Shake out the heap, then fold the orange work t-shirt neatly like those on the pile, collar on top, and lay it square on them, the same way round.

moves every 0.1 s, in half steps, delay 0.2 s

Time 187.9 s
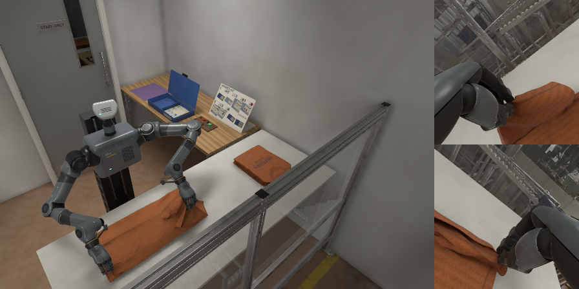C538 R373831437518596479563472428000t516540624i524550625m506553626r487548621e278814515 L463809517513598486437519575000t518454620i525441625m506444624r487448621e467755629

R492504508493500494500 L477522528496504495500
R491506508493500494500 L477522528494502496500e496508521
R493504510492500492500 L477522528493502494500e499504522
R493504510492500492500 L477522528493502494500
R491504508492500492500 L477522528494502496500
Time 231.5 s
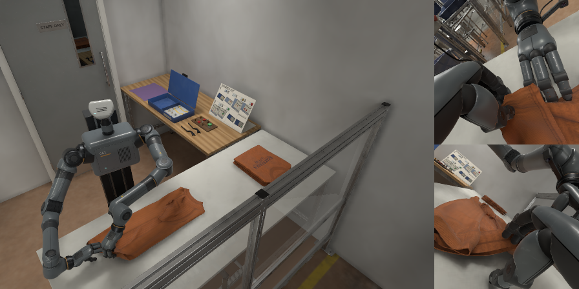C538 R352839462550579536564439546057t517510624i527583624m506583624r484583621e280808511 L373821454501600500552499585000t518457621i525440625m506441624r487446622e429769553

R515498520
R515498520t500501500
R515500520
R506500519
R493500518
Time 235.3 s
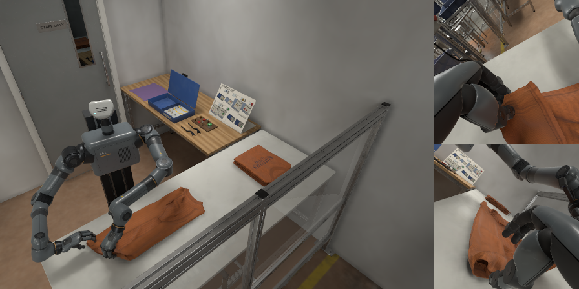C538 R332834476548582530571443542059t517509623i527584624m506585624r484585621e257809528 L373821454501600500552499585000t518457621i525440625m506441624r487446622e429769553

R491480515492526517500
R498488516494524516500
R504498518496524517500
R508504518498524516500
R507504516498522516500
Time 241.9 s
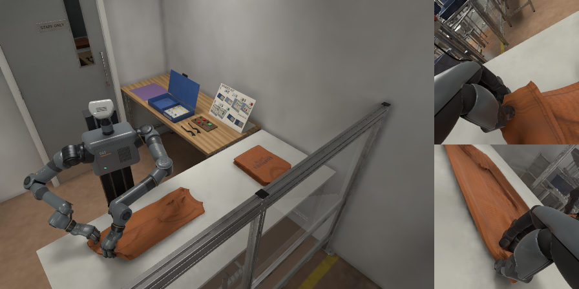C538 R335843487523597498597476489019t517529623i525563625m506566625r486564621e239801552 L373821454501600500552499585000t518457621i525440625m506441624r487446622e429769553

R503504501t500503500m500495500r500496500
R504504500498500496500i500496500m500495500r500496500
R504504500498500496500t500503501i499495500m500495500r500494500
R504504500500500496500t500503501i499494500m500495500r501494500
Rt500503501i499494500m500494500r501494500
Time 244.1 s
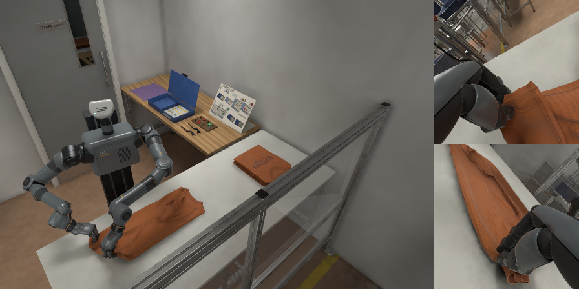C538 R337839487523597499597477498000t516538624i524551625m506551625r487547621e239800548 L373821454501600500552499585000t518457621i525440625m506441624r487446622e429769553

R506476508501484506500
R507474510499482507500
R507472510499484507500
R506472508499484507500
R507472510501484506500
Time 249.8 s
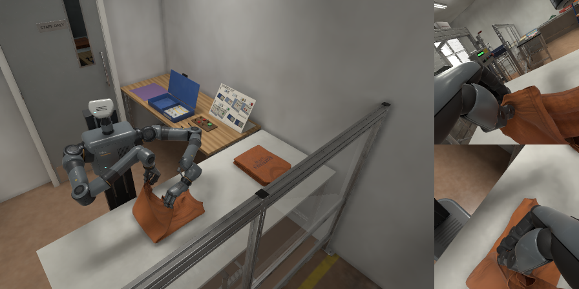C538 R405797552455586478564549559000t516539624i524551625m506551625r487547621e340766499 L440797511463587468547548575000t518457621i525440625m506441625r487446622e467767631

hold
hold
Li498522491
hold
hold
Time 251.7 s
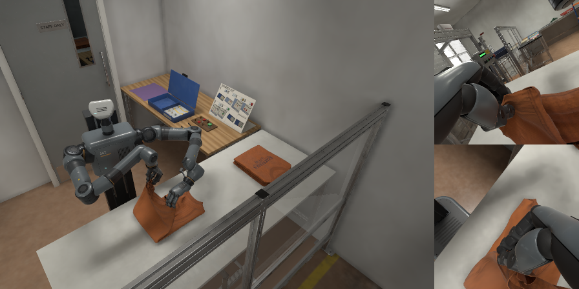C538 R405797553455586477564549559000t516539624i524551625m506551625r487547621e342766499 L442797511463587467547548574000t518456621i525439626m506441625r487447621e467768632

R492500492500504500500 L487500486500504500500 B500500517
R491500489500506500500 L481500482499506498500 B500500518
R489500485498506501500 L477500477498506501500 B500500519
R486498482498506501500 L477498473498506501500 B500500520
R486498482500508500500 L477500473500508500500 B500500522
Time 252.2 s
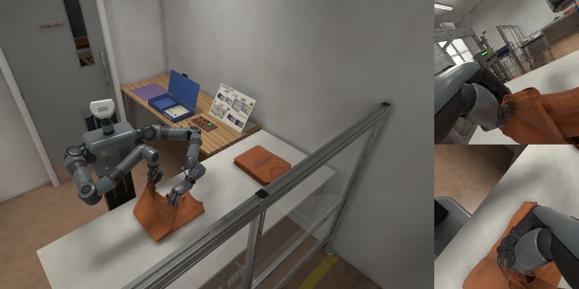C538 R407797555455586476562549561000t516539624i524551625m506551625r487547621e346767498 L444798514463587467545548575000t518456621i525439626m506441625r487447621e466771635

R486500482500508500500 L475500472500508500500 B500500523
R485500480500508500500 L472500471500508500500 B500500524
R484500479500508500500 L471498469500508500500e504504463 B500500524
R484500479500510500500 L471498469499508498500 B500500523
R484500479500510500500 L470500467500508500500 B500500522
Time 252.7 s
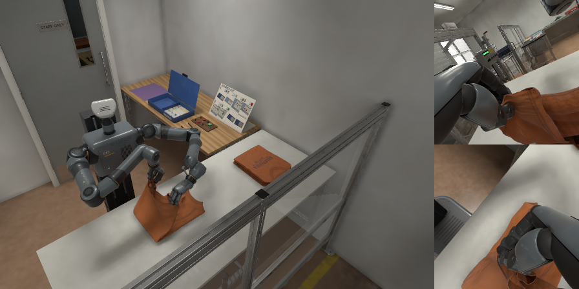C538 R407797555455586475561550561000t516539624i524551625m506551625r487547621e349767495 L445798515463586466544548576000t518456621i525439626m506441625r487447621e465774636

R484500479500508500500 L469500465500508500500 B500500522
R482500479500508500500 L472498466500508500500 B500500521
R484498479500508500500 L474500470500508500500 B500500520
R485498480500508500500 L475500472500508500500 B500500518
R486500482498508501500 L475498472497508499500 B500500516
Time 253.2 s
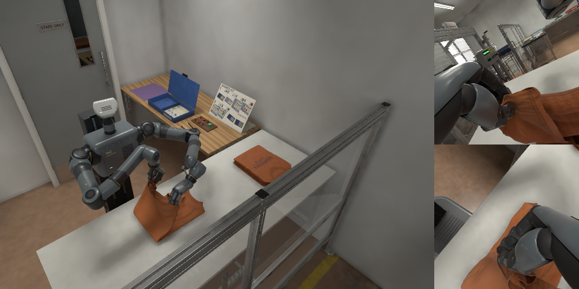C538 R407797555456586475562549561000t516539624i524551625m506551625r487547621e352768492 L445797515463587466544548576000t518456621i525439626m506441625r487447621e463776636

R486500484498508501500 L475500474498506501500 B500500514
R489500485500506500500 L479500477500506500500 B500500512
R490500487500504500500 L482498479500506500500e501496473 B500500509
R491500489501504502500 L484500483500504500500 B500500506
R492500491501504502500 L487500486500504500500 B500500503
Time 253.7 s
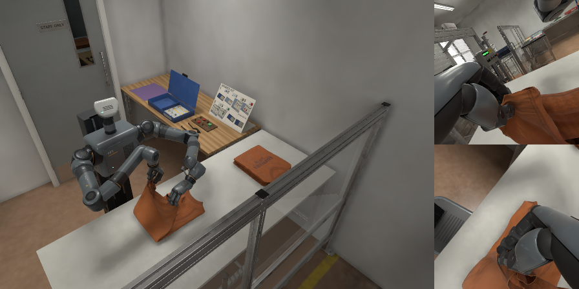C538 R407797555455586475562550560000t516539624i524551625m506551625r487547621e353769490 L444798514463586466544548575000t518456621i525439626m506441625r487447621e461778634

R494500492500504500500 L491500489
R496500495 L492498492500502500500
R497498497 L493498494
hold
hold
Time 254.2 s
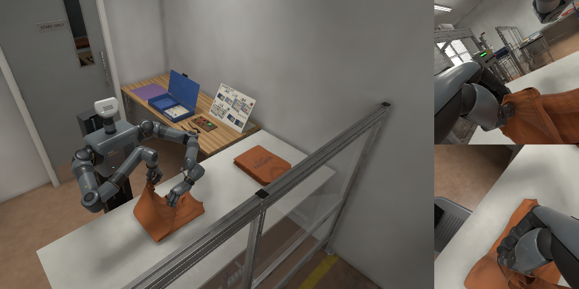C538 R406797553455586476563550559000t516539624i524551625m506551625r487547621e352769489 L442798512462587467546548575000t518456621i525439626m506441625r487447621e461777631

R500500500 L500500500
R500500500500502500500
hold
hold
hold
hold
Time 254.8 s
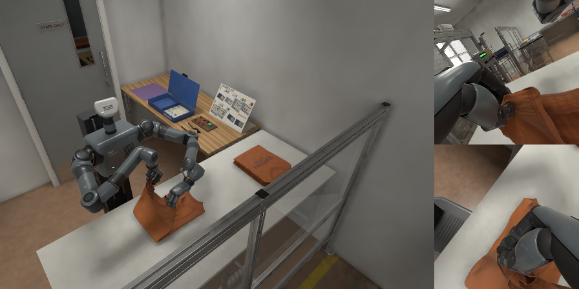C538 R405797553454586477564550559000t516539624i524551625m506551625r487547621e351769488 L441798511462587467546548574000t518456621i525439626m506441625r487447621e461777631

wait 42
R511512510496500502500 L513512510495500504500
R523524523493498503500 L524524520491502508500
R530530528492498506500 L531530526489502509500
R528530529490498507500 L534528527489502509500
R527528527491498504500 L530528524489504509500
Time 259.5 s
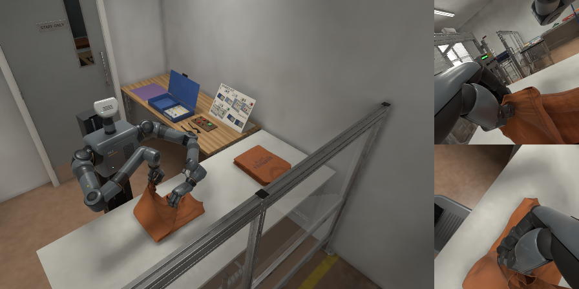C538 R409801556452584473562554557000t516539624i524551625m506551625r487547621e357769492 L445801514458583463544554571000t518456621i525439626m506441625r487447621e460782634

R525528526491500504500 L528528523489504509500
R526530525491500504500 L528530523491502510500
R526530525491498504500 L530530524491502510500
R527528527491498504500 L532528523489502509500e491520504
R526528525493498503500 L529528522489502509500
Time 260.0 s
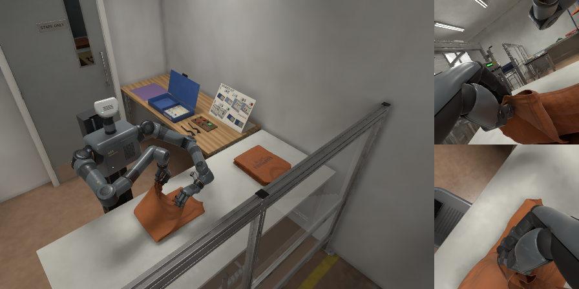C538 R417809563449579465559562553000t516539624i524551625m506551625r487547621e368769500 L453809521450575457541564565000t518456621i525439626m506441625r487447621e456791636

R522526521492500501500 L524526520492502508500m500513494
R519522518494500501500 L519524518493502505500
R516522517495500502500 L518522516493502505500
R518522516495500502500 L518522516493502505500
R518520516494500501500e519484522 L517522514495500504500
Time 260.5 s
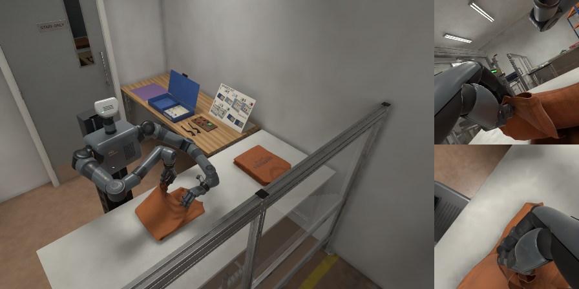C538 R422816569446574460556567549000t516539624i524551625m506551625r487547621e375769509 L460816526444568452537572558000t518456621i525439626m506441626r487447621e454795636

R518520516496500500500e520470522 L517522514495500504500
R516522517496500500500 L518522516493502505500
R516522517495500502500 L518522516494502507500
R517522514495500502500 L517520514494500507500
R517522514494500501500 L518522516495500504500
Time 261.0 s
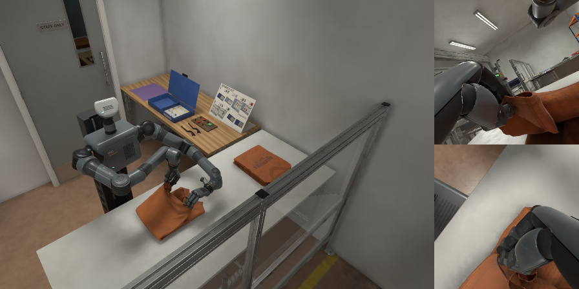C538 R427821573445571456555570545000t516539624i524551625m506551625r487547621e380766516 L464821530441562449534577554000t518456621i525439626m506441626r487447621e452798635

R516520517494498501500 L518522516495502504500
R516518517495498502500 L516520512495502504500
R510512509 L510512509496500502500
L503504503498500501500
hold
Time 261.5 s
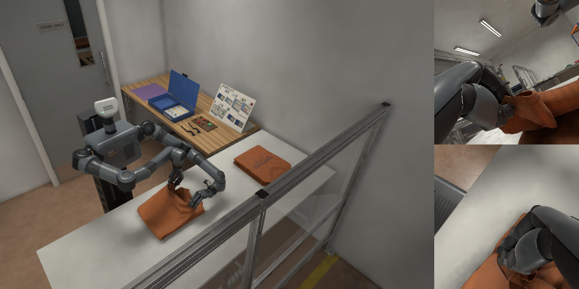C538 R432826577444568452553574542000t516539624i524551625m506551625r487547621e384767524 L469827533438558447532581550000t518456621i525439626m506441626r487447621e451800632

hold
hold
hold
L501500502
hold
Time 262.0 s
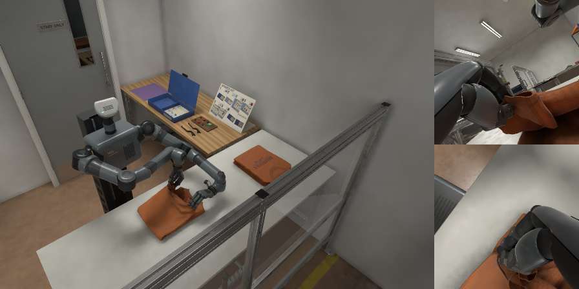C538 R431826576444568452554573542000t516539624i524551625m506551625r487547621e384767523 L468826533438557447532581550000t518456621i525439626m506441626r487447621e451800631

hold
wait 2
R504506505 L503504503
R506512508 L509510505
R507516510499500498500 L511514506
R508516508 L510514507
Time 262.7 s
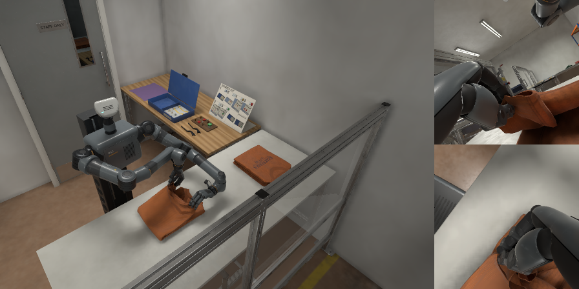C538 R432828577444568452554573542000t516539624i524551625m506551625r487547621e385768525 L469828534438557447532581550000t518456621i525439626m506441626r487447621e451800631

R508516508 L510512507
R506516508 L509512505
R506516508e506496513 L509512505
R506514508e505490511 L509512505
R506508504e503492507 L506508504
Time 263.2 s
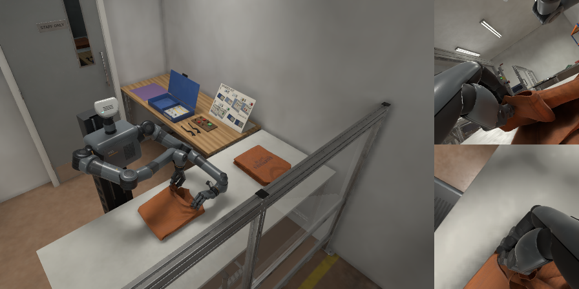C538 R434832579445568452554573542000t516539624i524551625m506551625r487547621e386769528 L472831536438557447532581550000t518456621i525439626m506441626r487447621e451800628

hold
hold
hold
hold
hold
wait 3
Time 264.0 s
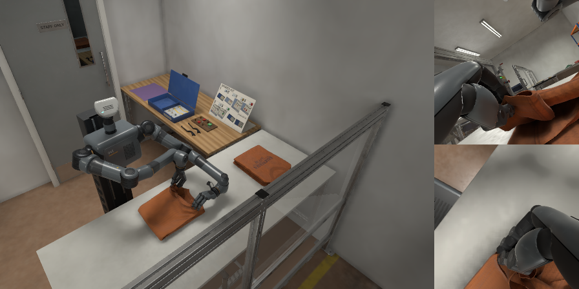C538 R435833580445568452554573542000t516539624i524551625m506551625r487547621e386768529 L473832536438557447532581550000t518456621i525439626m506441626r487447621e451799627

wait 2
Rt505531485i498481491m500491495r500503501 Lt503479489i498521491m500510494r500499500
Rt503512494i500498499m500503498r499512502 Lt500496497i499508496m500501497r499491501
Rt501490500i502516501m500517500r498521501 Lt499516502i501493499m500490499r499486500
Rt501480500i502519500m500520499r498522500 Lt499524503i501488499m500487499r499484500
Rt501477501i502521498m500518500 Lt499525503i501485500m500487500r499490499
Rt500487501i501511499m500509500r499507499 Lt499514501i501492500m500493500r499492500
Rt500496500m500503500 Lt500504500m500498500
hold
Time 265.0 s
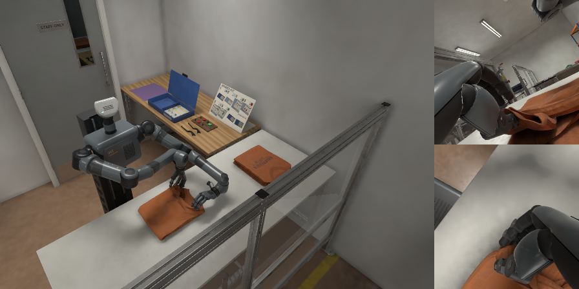C538 R435833580445568452554573542030t517524623i526569625m506571624r485571622e386768529 L473832536438557447532581550031t517476623i526429625m506428624r485431621e451799627

Rt500501500i500499500 Li500501500
Lt500499500
hold
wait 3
R504498505505502496500 L506498504502500499500
R511496510510502489500 L515496513503500497500
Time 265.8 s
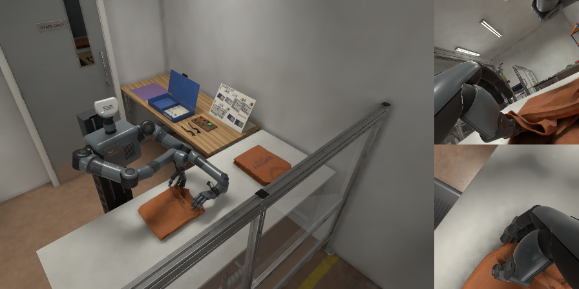C538 R435833580445568452554573542037t517520624i526573625m506574624r485573621e386768529 L473832536438557447532581550037t517480623i526427624m506426624r485427621e451799627

R515494513514500483500 L521496519504500494500
R517494514517500479500 L524496520506500493500
R518494516517500479500 L524496520506500493500
R518496516518500481500 L524496520506500493500
R516496517518500481500 L524496520506500493500e511482506
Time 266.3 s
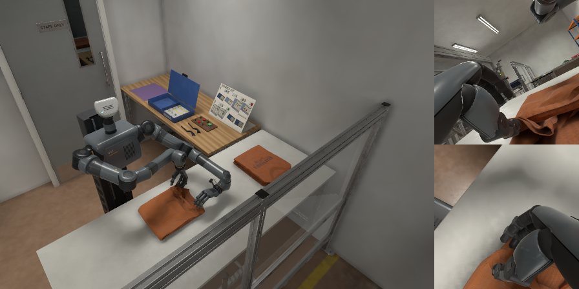C538 R439832584456581462564558550037t517520624i526573625m506574624r485573621e384769524 L478832541441562449535577553037t517480623i526427624m506426624r485427621e453796628

R517496514516500482500 L522496521506500493500e511480506
R511486510515502480500t500498500i500502500m500502500r500503500 L526488519509498492500t500503500i500497500m500498500r500497500e511480515
R502470504515506480500 L528470514517494488500
R494456501513508481500i500502500 L528458509521492484500t500502500
R490452498513510481500 L526452508521490484500
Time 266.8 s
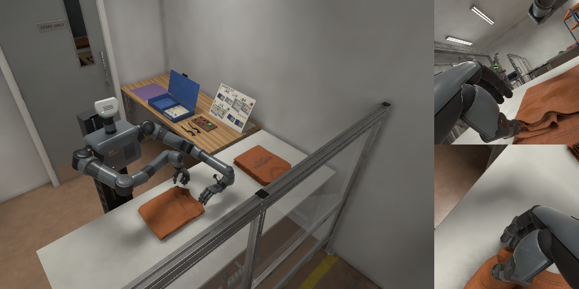C538 R443830587470592474573540556038t517519624i526574625m506575624r485575621e381771519 L485830546446569453539571559039t517481623i526426624m506425624r485425621e455793630

R490454498513510481500 L528452509522490486500
R493454499513510481500 L530454509524490485500
R493456499513508481500e475498467 L530456509523490483500
R492456497513508481500e476496469 L528456509521492484500
R493464499510508487500 L522464506517494488500
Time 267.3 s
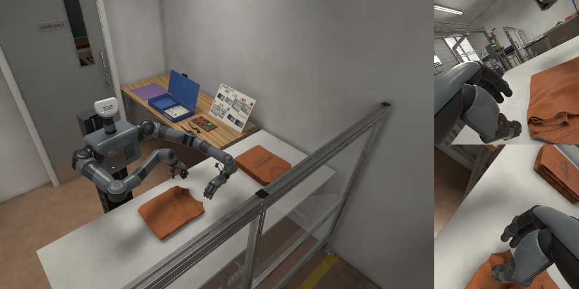C538 R442817587488599490583516553040t517518624i526575625m506576624r485576621e373771507 L494817549462586467542548577041t517482623i526424624m506424624r485424621e460782639

L510482502508496494500
R500496500502500499500
hold
hold
R500500500 B497500499
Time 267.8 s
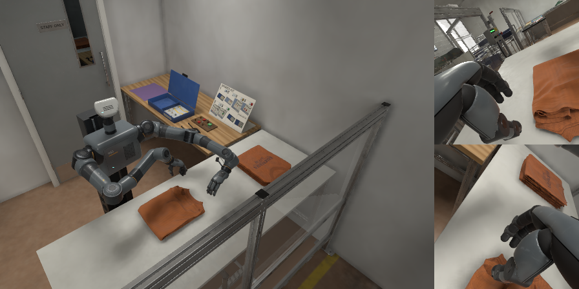C538 R441812587493600495586508551040t517518624i526575625m506576624r485576621e371771504 L497812550468591472542540582041t517482623i526424624m506424624r485424621e461778640

B486500495
B472500490
B458501484
L492490506 B448501480
B441501478
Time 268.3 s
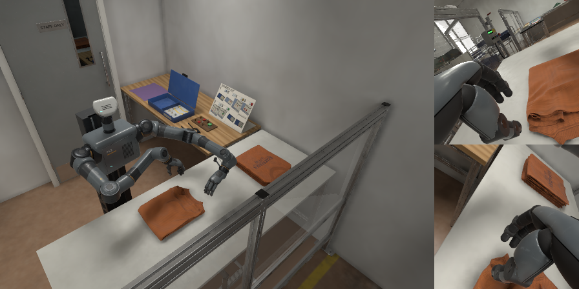C538 R434813592493600495587509549040t517518624i526576625m506576624r485576621e360771510 L489813553467590473544540580041t517482623i526424624m506424624r485424621e454778644

B439501478
B441501478
B448501480
B457501484
B469501489
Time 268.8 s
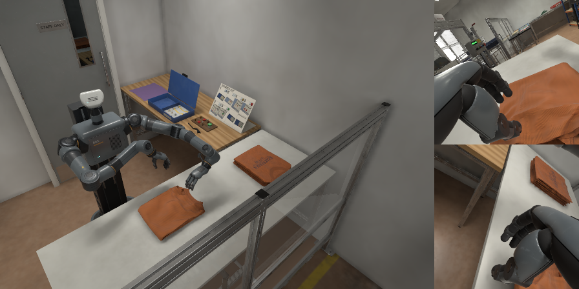C538 R411812605493600495590509542040t517518624i526576625m506576624r485576621e335771526 L463812562465591475550540577041t517482623i526424624m506424624r485424621e438778654

B484500495
hold
hold
hold
hold
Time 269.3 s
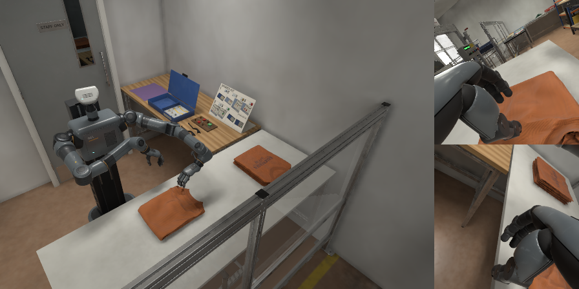C538 R403812610493600495592508539040t517518624i526576625m506576624r485576621e322771536 L453812566465591476552540575041t517482623i526424624m506424624r485424621e429778660

hold
hold
hold
R500500496500502500500 L501502497t500501500m500499500
R496498476499514498500t500494500i501505500m500506500r500505500 L500498491503496497500t500506500i501494500m500494500r499494500
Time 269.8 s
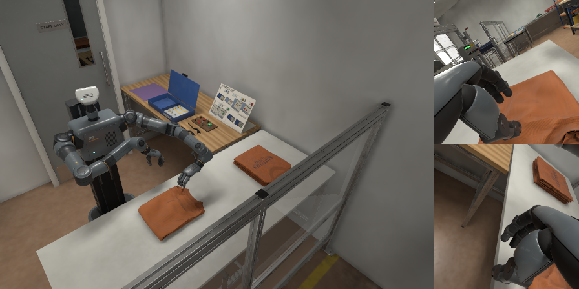C538 R403812610493600495592509539040t517518624i526576625m506576624r485576621e322771536 L454812566465591476552540575041t517482623i526424624m506424624r485424621e429778660

R492494453501526497500t500489500i501511500m500511500r499511500 L502494484504492494500t500512500i501489500m500488500r499489500
R491494439501534497500t500485500i501515500m500515500r499515500 L503494481503490492500t500514500i501486500m500486500r499486500
R492494438499534498500 L502496479505490491500
R493496440499534498500 L503498481505488491500
R494496441499534498500 L503498481505488491500
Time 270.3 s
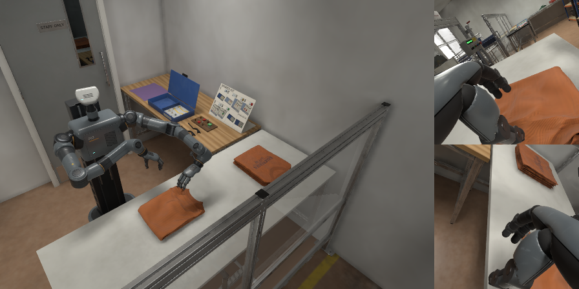C538 R402811600494600497598507521065t517506624i527588625m506588625r484588621e317772532 L454812562470593477549536579066t517494624i527412625m506411624r484412621e429777660

R491494440498534496500 L505498481505490491500t500501500
R491494440498532496500 L504496479503490492500
R493496440499532498500 L502496479503490492500
R493496440501534497500 L503496481505490491500
R492494442501534497500 L505496481505490491500
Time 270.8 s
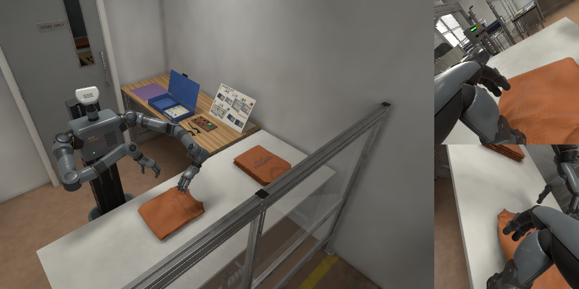C538 R400810584496600499599504490072t517502624i528591625m506592624r483592621e309773527 L456811557479595479543529585072t517498623i528409625m506409624r483409621e430776659

R491494440499534498500 L503498481505490491500
R491494440499534498500 L502496479505490491500
R493496440498534496500e481494491 L505498481505488491500
R494496441498532496500 L503498481505488491500
R495496443499532498500t500497500i500503500m500503500r500503500 L503498481505490491500t500502500i500498500m500498500r500498500
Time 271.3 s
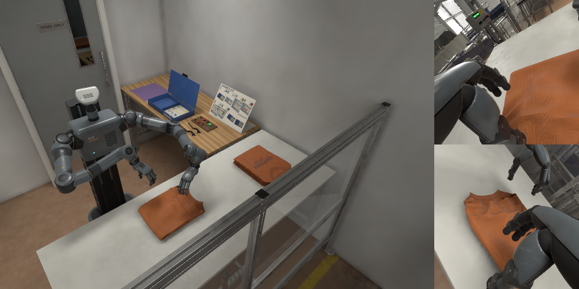C538 R398808568498600500591502459072t517502624i528591625m506592624r483592621e302773525 L457810552489598482537521590072t517498623i528409625m506409624r483409621e430774658

R505504456500534500500t500495500i500505500m500505500r500505500 L500504476504492494500t500505500i501494500m500495500r499494500
R516514471500534500500 L497514473505494498500m500495500
R523520479498532501500 L497518473505494498500i500497500
R526520480498532501500t500499500 L499516472505492498500
R524520481498534501500 L497516473505492498500
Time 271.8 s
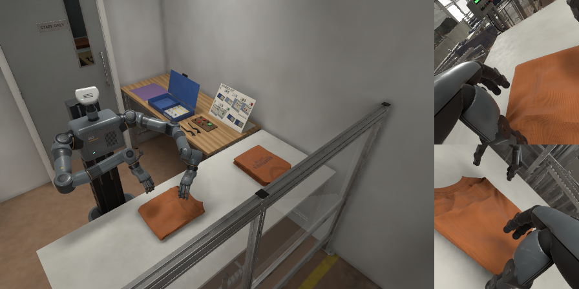C538 R399810556500600501574501433082t517498624i528596625m506596624r483596621e302774524 L457812546495599486530515594082t516502623i528404625m506404624r483404621e430773654

R522520480500534500500 L495514474507494497500
R522520480499532498500 L494516472508494499500
R523520479499532498500e530502518 L496516471506494499500
R523520479498534501500 L496516471505494498500
R523518479498534501500 L495516474505494498500
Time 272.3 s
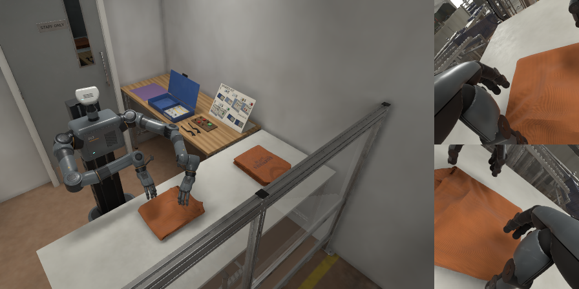C538 R405815550500600500550500414083t517497624i528596625m506596624r483596621e311777529 L457816538497600492524508597083t516503623i528404625m506404624r483403621e428773646

R522520480500532500500 L495516474505492498500
R521520478500532500500 L497516473505492498500
R523520479500532500500 L496516471507494497500
R522522480499530498500 L497518473505494498500
R514536487499520498500 L497536484504496498500e490502476
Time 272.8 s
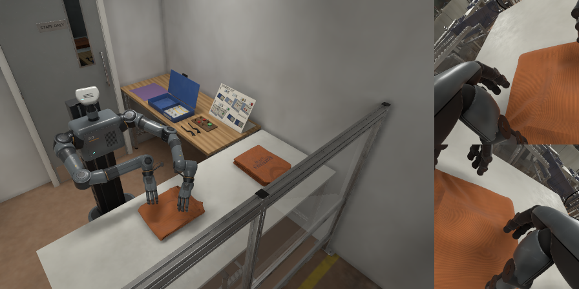C538 R412821544499600501519501402083t517497624i528596625m506596624r483596621e321778537 L456821530499600498518502598083t516503623i528404625m506404624r483403621e425773635

R505554496 L498554496
R499564503 L498562501
R498560501e499520507 L500560500
R500536500 L499536498
L501514502
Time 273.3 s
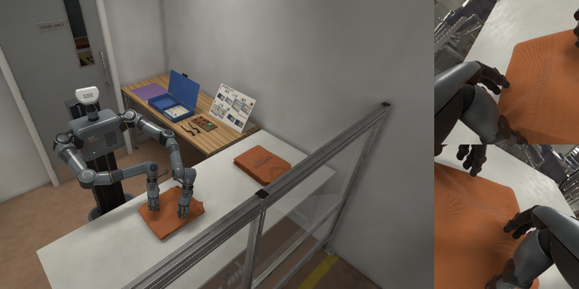C538 R414833542500600500510500400083t517497624i528596625m506596624r483596621e323783541 L455833528500600500516500599083t516503623i528404625m506404624r483403621e422776631

hold
hold
hold
hold
hold
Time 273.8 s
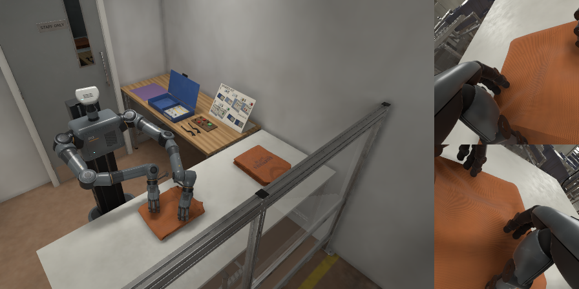C538 R414836542500600500510500401083t517497624i528596625m506596624r483596621e323784542 L455836529500600500516500599083t516503623i528404625m506404624r483403621e421778630

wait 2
R500502500 L498500501
R500506500 L498506501
R498510501 L500510500
R498512501 L499512498
R500512500 L499510498
